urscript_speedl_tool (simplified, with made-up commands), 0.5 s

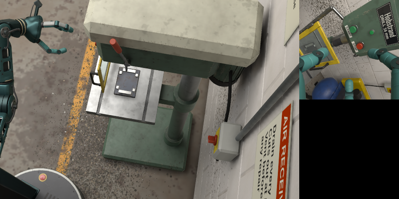R -271 1416 750, 92 39 -5, 17 -52 -84, 85, tips 0 -54 153, 43 25 153, -43 25 153. Camera 2753, 3 94 34, 100 -3 0

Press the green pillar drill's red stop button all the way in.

speedl(in_tool([-0.001, 0.002, 0.011, -0.13, 0.43, 0.06]), a=5)
rq_move(138)
set_thumb([0.000, 0.014, 0.000])
set_index([-0.013, -0.009, 0.000])
set_middle([0.013, -0.009, 0.000])
